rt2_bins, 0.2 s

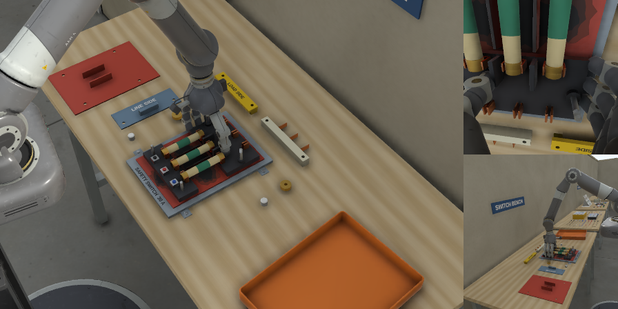R 571 121 906, 2 -12 -99, -14 98 -12, 118, tips 0 -72 177, 30 69 178, 0 69 178, -30 70 178. Base. Camera 136 -1093 2293, 25 61 -75, 91 -42 -4

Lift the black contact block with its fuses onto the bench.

0 128 128 136 128 128 128 82 128 128 128 128 128 128 128 128 128 128 128 128 128 128 128
